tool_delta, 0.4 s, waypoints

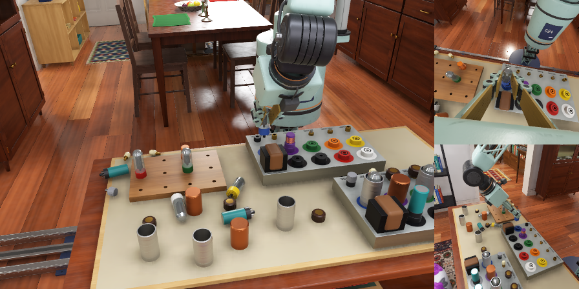R 111 441 863, -11 76 64, 98 -2 19, 26. Base. Camera 617, -2 52 86, 100 3 0

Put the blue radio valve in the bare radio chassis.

R482513527498512504491 B500500500
